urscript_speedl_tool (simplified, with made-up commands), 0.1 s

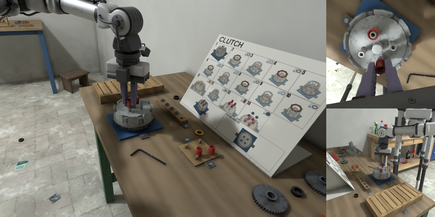R -88 292 534, 0 100 0, 96 1 -27, 16. Base. Camera 392, 3 51 86, 100 -5 0

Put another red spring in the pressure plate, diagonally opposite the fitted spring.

speedl(in_tool([-0.001, 0.002, 0.019, 0.00, 0.00, 0.00]), a=5)
rq_move(255)
set_base([0.000, 0.000, 0.00])
